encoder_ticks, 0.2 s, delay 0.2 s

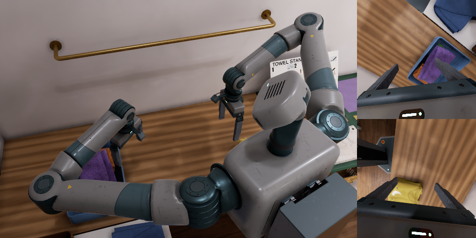R joints 110 39 -118 133 -86 67 11, 428 -167 1034, -5 1 -100, 98 -20 -5, 128. L joints 77 54 -76 124 80 -92 94, 532 257 1042, 13 -4 -99, -43 90 -9, 128. Torso joints 800. Base. Camera -268 512 2099, 58 -36 -73, -52 -85 0
3294,2486,701,3563,1065,2813,2174,128,2923,2660,1188,3457,2953,997,3118,128,800,0,0,2048

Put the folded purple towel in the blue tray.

3307,2493,712,3553,1100,2823,2149,128,2964,2595,1164,3444,2980,978,2966,128,799,0,0,2048
